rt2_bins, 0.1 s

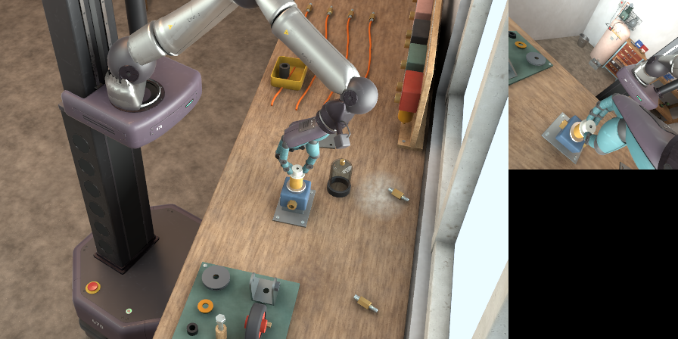R 529 16 128, 0 0 -100, -89 -46 0, 19, tips 16 31 124, 24 63 125, 7 65 126, -10 43 56, -22 42 51. Base. Camera 1037 -911 1179, -39 58 -71, 82 57 1

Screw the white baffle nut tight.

0 128 128 128 128 128 131 246 127 118 131 129 133 130 128 134 131 128 128 128 128 128 128 128 128 128
